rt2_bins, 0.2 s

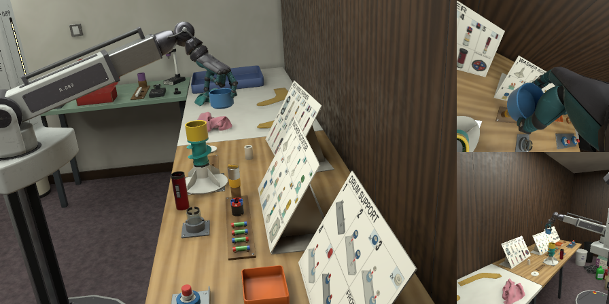R 615 385 1140, -1 -7 -100, 100 1 -1, 74, tips 16 3 122, 23 94 122, 6 91 123, -8 29 64, -17 31 57. Base. Camera 1227 -1079 1555, -36 86 -37, 93 34 -10

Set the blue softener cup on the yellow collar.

0 90 143 129 126 129 164 92 128 128 127 128 128 128 128 128 128 128 128 128 128 128 128 128 128 128
